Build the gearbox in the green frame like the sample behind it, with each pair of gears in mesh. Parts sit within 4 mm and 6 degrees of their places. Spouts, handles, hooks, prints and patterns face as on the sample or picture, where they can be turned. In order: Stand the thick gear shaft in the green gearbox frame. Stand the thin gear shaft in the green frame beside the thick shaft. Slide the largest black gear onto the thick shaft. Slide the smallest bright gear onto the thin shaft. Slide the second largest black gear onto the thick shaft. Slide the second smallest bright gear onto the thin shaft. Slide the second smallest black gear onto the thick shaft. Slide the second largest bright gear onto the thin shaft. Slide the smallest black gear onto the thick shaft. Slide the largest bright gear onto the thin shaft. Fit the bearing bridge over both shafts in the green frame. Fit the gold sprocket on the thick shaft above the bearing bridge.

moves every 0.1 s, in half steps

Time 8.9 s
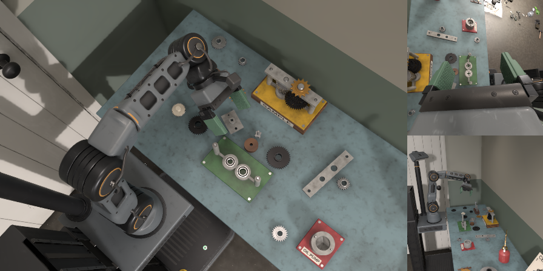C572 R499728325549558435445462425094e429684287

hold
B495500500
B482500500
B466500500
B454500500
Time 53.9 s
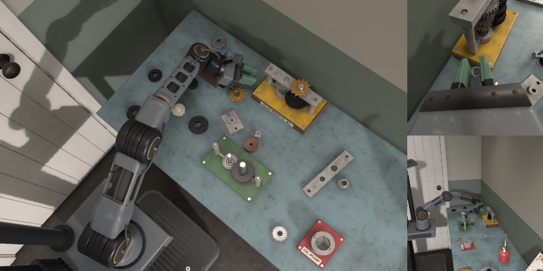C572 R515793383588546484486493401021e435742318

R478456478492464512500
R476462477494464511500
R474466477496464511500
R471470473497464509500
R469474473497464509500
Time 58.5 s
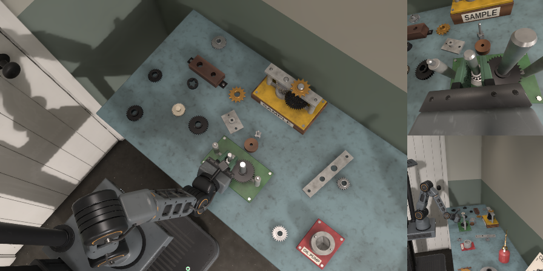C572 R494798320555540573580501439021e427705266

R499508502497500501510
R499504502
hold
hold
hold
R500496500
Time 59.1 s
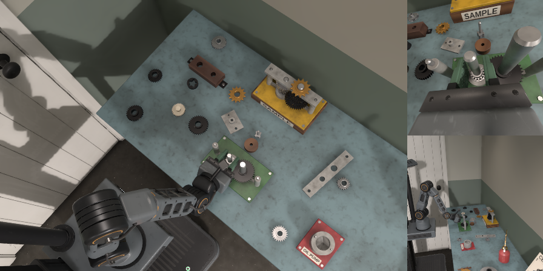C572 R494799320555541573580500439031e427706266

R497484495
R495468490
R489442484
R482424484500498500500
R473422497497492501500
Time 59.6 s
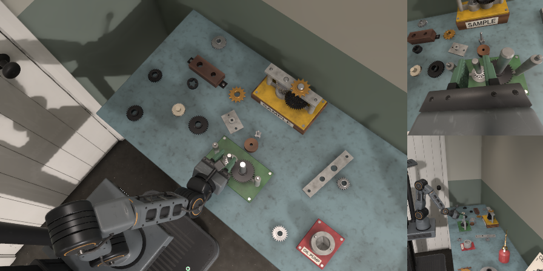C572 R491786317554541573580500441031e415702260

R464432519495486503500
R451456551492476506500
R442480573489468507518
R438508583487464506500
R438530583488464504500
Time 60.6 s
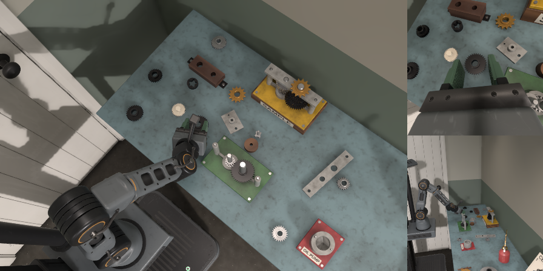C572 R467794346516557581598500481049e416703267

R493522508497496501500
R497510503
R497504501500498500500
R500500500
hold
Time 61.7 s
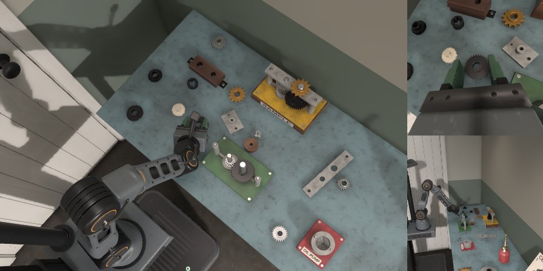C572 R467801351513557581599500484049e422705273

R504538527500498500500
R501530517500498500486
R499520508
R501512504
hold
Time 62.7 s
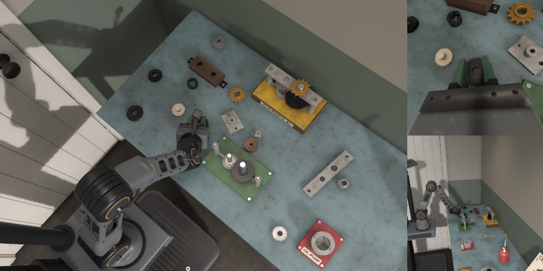C572 R467807354512557581599500485028e427708279

hold
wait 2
R500484500
R501464498
R507436485500502500500
R516416472500504500500
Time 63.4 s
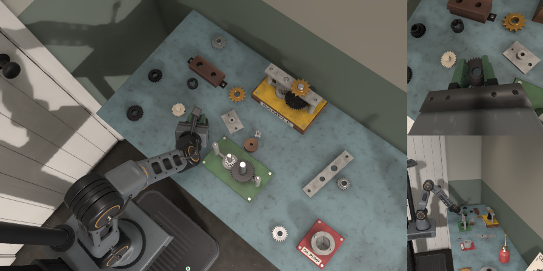C572 R468800353512558581599500485028e423706275

R527404456501506498500
R534406444501506498500
R542416432500508500500
R547426423502508501500
R554440415500510500500
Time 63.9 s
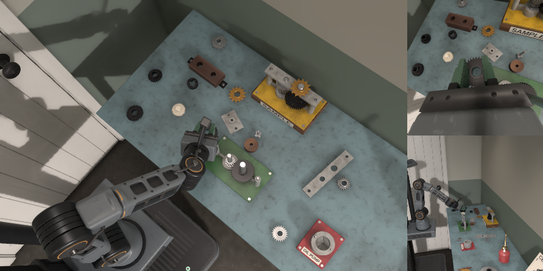C572 R477778337517557580598500479028e409702259

R557454407500510500500
R558466403500510500500
R559476400500512500500
R558486402500512500500
R557492407500510500500
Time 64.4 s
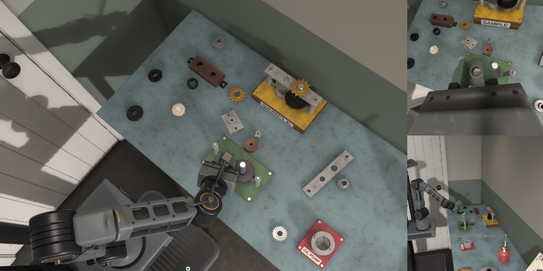C572 R491769312525557578595500469028e406701257

R549498424500508500500
R537500441500506500500
R522502465500504500500
R513500481
hold
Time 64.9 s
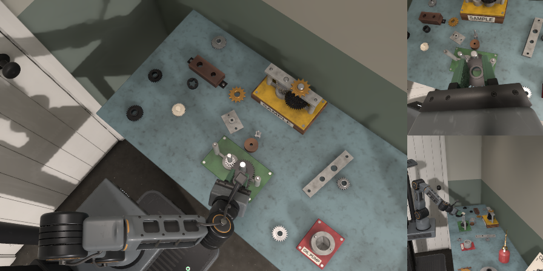C572 R500769299528557577594501465028e410702257

hold
R500500500
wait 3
R504500514
R507500530501502498500
R511504550
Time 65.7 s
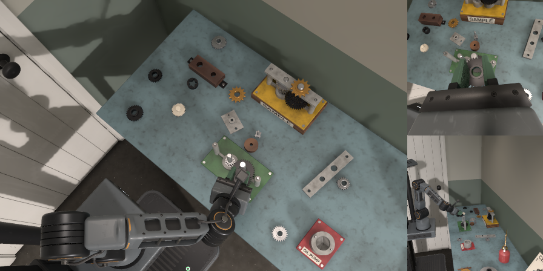C572 R501769302529557577593500464028e411702257

R513506561
R514514553
R507520534
R502524513
R501526504
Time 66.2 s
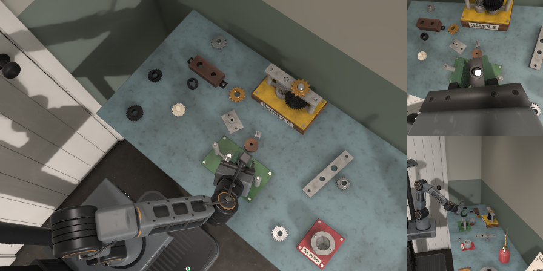C572 R503773313530557577593500464028e416702259

R500532500
R500538500
R501552498
R501566498
R500564500
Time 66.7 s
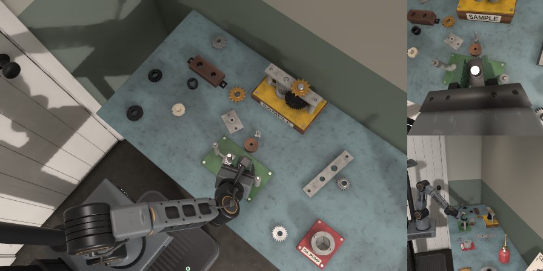C572 R503784313530557577593500464028e424704260

R500552500
R498538499
R498528499
R498520499
R500512500
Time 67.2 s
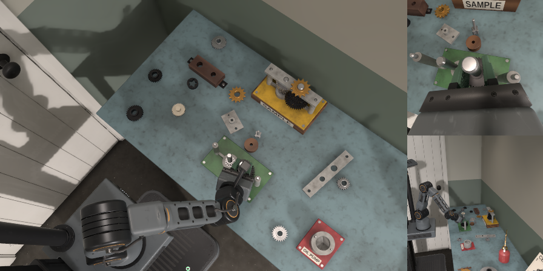C572 R503795313530557577593500464028e431706262

R500506500499500502500
hold
hold
R500504500498500499510
R500502500
hold
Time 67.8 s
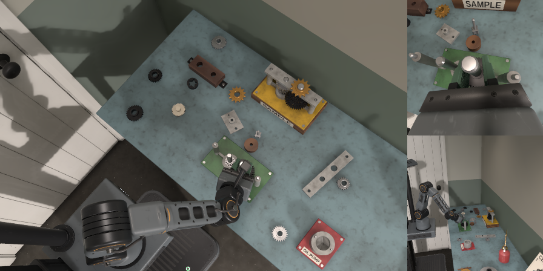C572 R503795313530557577593500464028e431706262

hold
R500500500
R500498500
R497486495
R497468491
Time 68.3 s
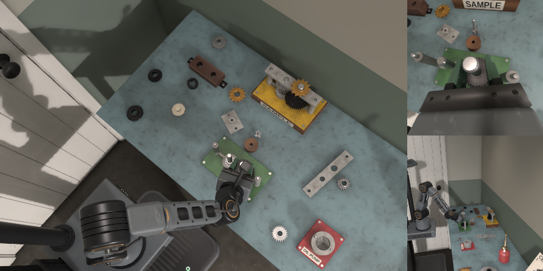C572 R503794312530557577593500464038e430706262

R493442483
R495426477
R509422473
R532430475502500501500
R566452480
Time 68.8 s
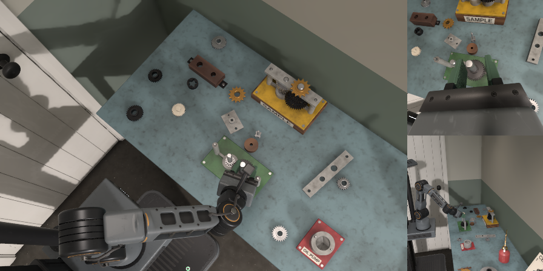C572 R506776306530557577593500464038e420703258

R594476483503500499504
R611498485
R611512485503502499500
R609522484
R609530484503502499500
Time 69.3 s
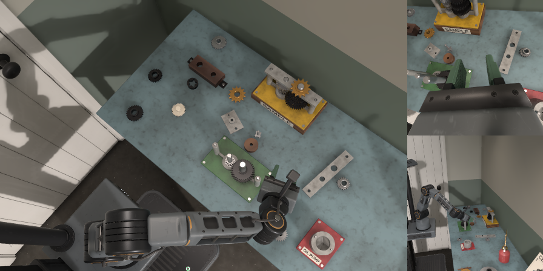C572 R535777302530556578593500464042e441711259

R607538483
R604542484503502499500
R602544486
R602546486503502497500
R597548486
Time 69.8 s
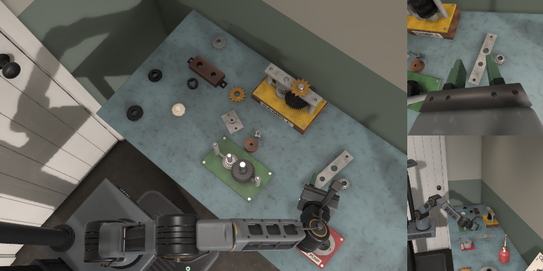C572 R562789297531554578593501463042e465730258

R590544488
R577536490501502498500
R557528494
R535518497503502499500
R520510498
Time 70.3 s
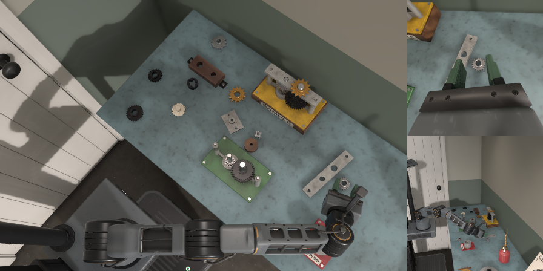C572 R577796295532553578593501462042e478752256

hold
hold
hold
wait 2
R502506507
R505516516
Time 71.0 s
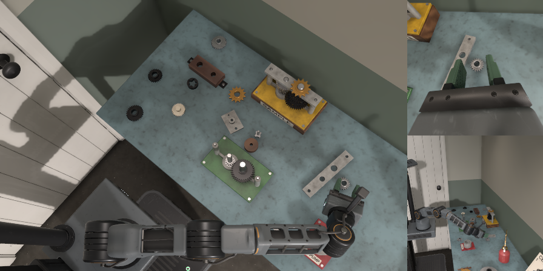C572 R578797295532553578592500462042e479754257

R508530526
R511536531500502500500
R510536527
R507530517
R504520508
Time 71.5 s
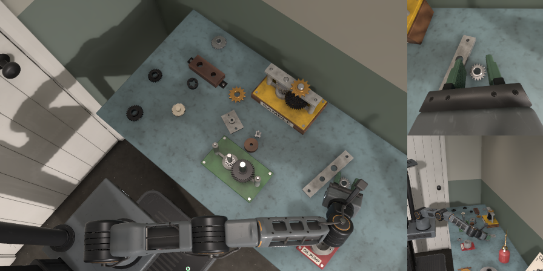C572 R580805302533553578592500461042e481762260

R501512503
hold
hold
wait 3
R499500502500500500460
R499500502500500500460
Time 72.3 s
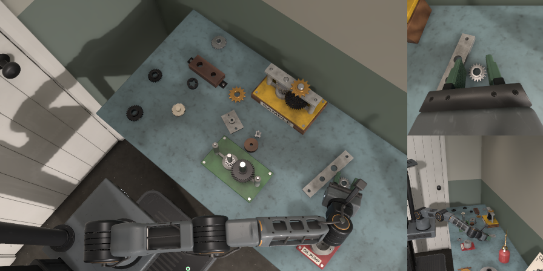C572 R580807302533553578592500461042e481763260

R500500500500500500460
hold
R500500500500500500463
hold
hold
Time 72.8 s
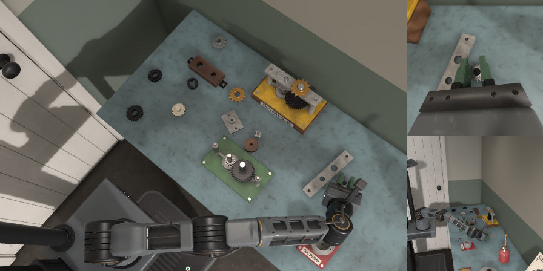C572 R580807302533553578592500461021e481763260

hold
R500492500
R500480500
R492466499
R478454501
R459446503
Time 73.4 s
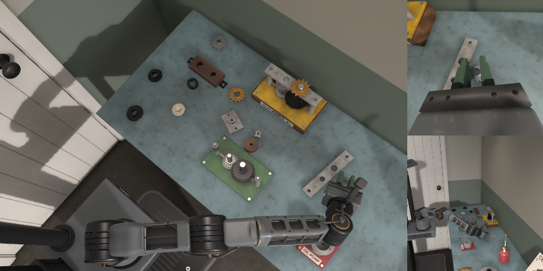C572 R578801302533553578592500461021e479756260

R437442506500502500500
R422442507
R413442509498502499500
R408444509
R408444509499502502500
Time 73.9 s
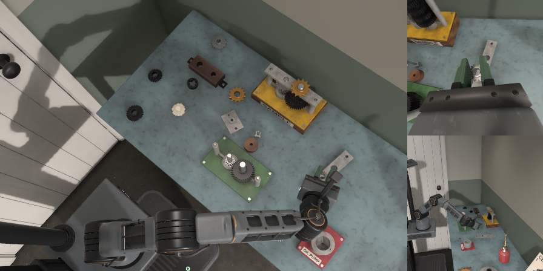C572 R558785304535553577591499459021e462727260

R408446509
R406448509
R404450510500502500500
R401456511
R399464512
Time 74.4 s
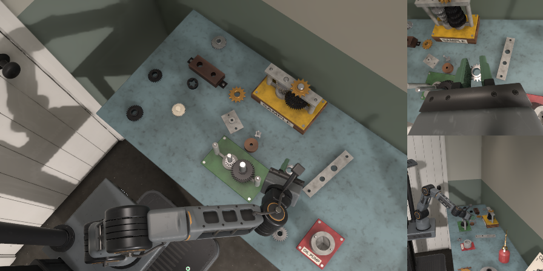C572 R533772307537553576590499457021e439709260

R398474510499502502500
R396484509
R392494512499502502500
R397506512
R403516512500502500500
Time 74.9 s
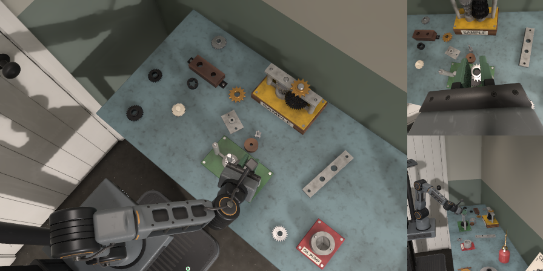C572 R508769309538553576589500455021e413702258

R419522509
R437522506
R459518503
R478512503
R489506502
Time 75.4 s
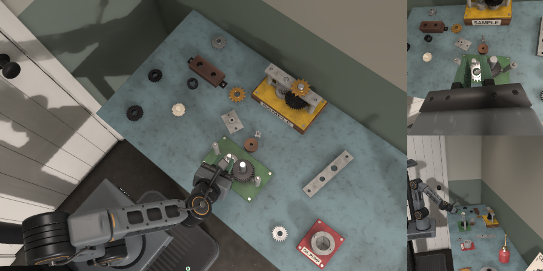C572 R491774311539553575589500454021e402701256

hold
hold
hold
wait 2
R506500513
R512502527502500501500
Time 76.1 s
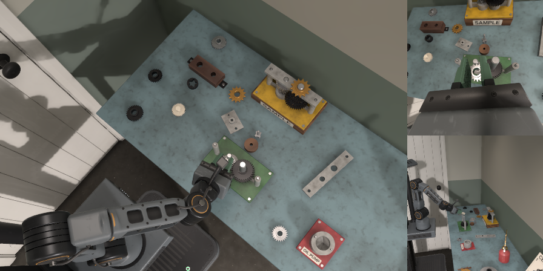C572 R491774313539553575589500454021e402701256

R515508543502498501500
R516514546
R512520534500498500500
R506524515
R501526503
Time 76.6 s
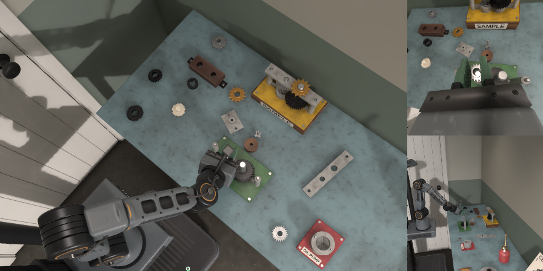C572 R494779321538553576590500455021e411702259

R500528500
R500540500
R500550500
R500552500
R498546499
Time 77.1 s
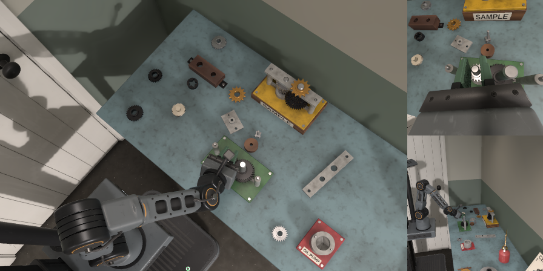C572 R494790321538552576589500455021e419703262

R498538499
R500528500
R500520500
R500514500
hold
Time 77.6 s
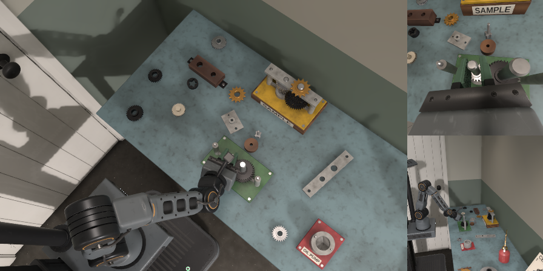C572 R494795321538552577589500455021e424704264

hold
R500506500497500501510
R500502500
hold
hold
hold
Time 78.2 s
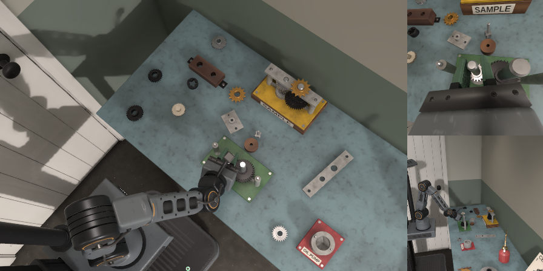C572 R494795321538552576589500455024e424704263

hold
hold
R499498497
R497488491
R491478482
R486464474
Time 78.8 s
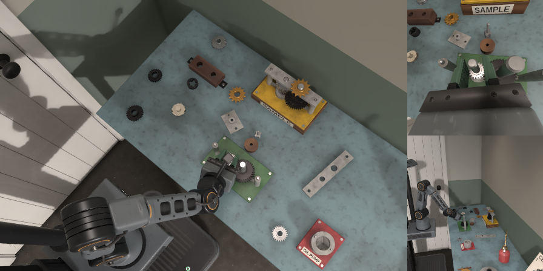C572 R493794319538553576590500455031e421703262

R479452470500498500500
R464446488500490500500
R445448513500480500518
R428456539500470500500
R417464552497466501500
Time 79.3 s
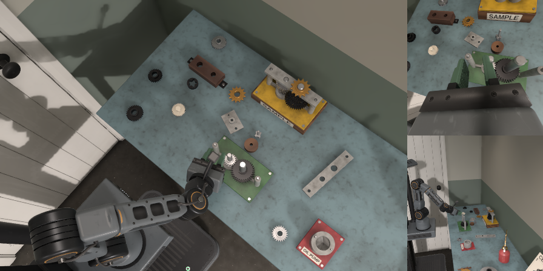C572 R481780319528553580595500468031e405701256

R413478557497464501500
R413490559498462499500
R413504559500462500500
R411512559499462502500
R411520557497462501500
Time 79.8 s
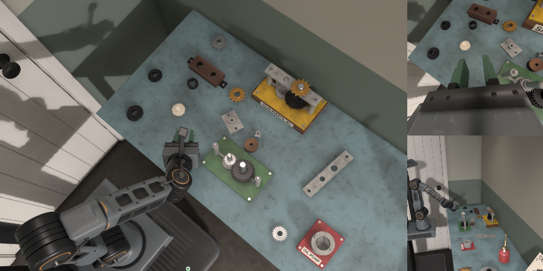C572 R458778334500554584600500500034e401702254

R411526557498462499500
R411534559498462499500
R409538556497462501500
R411542557497462501500
R412542555500462500500
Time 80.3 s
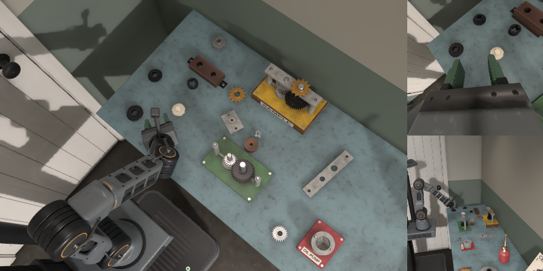C572 R435787348473557578594500533049e408702261

R414542554500464500500
R420540549498466499500
R436532540498472499500
R454524529500480500500
R473514518500488500500
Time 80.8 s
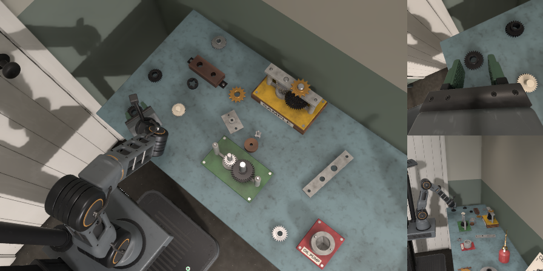C572 R418795358454558568583500556049e414704275

R484508509500492500500
R492504504
hold
hold
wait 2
R496506505
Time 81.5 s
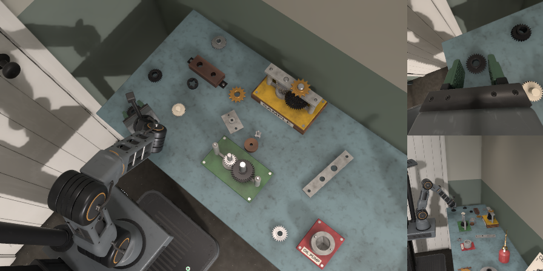C572 R415797360451558566580500560049e414705277

R490516511
R481528519
R475536523
R480536521
R489530513500500500486
